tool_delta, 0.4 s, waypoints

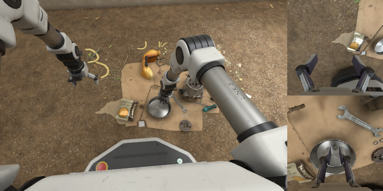R 125 845 429, 0 100 0, 86 0 -51, 24. L -287 629 422, 0 100 0, 100 0 8, 96. Camera 900, 0 87 49, 100 0 0

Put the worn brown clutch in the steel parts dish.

R502501459500502495500 L500500500500500500500
